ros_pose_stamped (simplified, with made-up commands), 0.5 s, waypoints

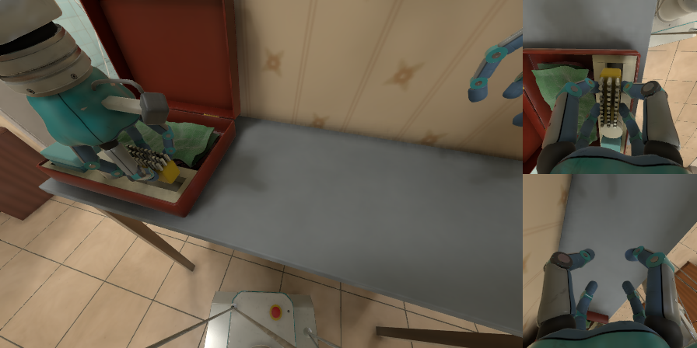R 359 -295 970, 0 1 -100, -83 55 1, 60, tips 0 -37 124, 36 0 123, 0 37 123, -37 0 123. L 328 178 882, 14 -6 -99, -85 -51 -9, 36, tips 0 25 123, 24 0 123, 0 -24 122, -25 0 123. Base. Head 2 50. Camera 153 3 1070, 64 2 -77, 3 -100 0
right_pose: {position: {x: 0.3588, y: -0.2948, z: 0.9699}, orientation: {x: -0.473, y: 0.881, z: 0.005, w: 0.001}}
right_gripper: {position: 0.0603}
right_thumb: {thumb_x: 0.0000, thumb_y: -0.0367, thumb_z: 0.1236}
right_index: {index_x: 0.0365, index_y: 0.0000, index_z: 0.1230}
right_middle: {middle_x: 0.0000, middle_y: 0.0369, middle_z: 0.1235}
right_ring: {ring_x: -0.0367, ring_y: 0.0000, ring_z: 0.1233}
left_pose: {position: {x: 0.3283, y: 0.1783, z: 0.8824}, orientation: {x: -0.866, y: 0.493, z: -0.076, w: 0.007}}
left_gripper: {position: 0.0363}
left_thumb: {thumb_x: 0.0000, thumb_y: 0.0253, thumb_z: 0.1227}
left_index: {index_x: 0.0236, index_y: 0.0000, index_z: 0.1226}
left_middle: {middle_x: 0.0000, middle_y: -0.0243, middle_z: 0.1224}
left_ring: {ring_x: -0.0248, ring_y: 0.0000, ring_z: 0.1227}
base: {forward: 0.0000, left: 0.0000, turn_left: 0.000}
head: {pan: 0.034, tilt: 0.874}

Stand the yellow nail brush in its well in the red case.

right_pose: {position: {x: 0.3589, y: -0.2949, z: 0.9699}, orientation: {x: -0.472, y: 0.881, z: 0.006, w: 0.000}}
right_gripper: {position: 0.0604}
right_thumb: {thumb_x: 0.0000, thumb_y: -0.0368, thumb_z: 0.1236}
right_index: {index_x: 0.0366, index_y: 0.0000, index_z: 0.1229}
right_middle: {middle_x: 0.0000, middle_y: 0.0371, middle_z: 0.1234}
right_ring: {ring_x: -0.0368, ring_y: 0.0000, ring_z: 0.1232}
left_pose: {position: {x: 0.3292, y: 0.1762, z: 0.8785}, orientation: {x: -0.870, y: 0.489, z: -0.064, w: 0.006}}
left_gripper: {position: 0.0215}
left_thumb: {thumb_x: 0.0000, thumb_y: 0.0146, thumb_z: 0.1181}
left_index: {index_x: 0.0091, index_y: 0.0020, index_z: 0.1166}
left_middle: {middle_x: -0.0020, middle_y: -0.0104, middle_z: 0.1174}
left_ring: {ring_x: -0.0088, ring_y: 0.0020, ring_z: 0.1157}
base: {forward: -0.0001, left: 0.0000, turn_left: 0.000}
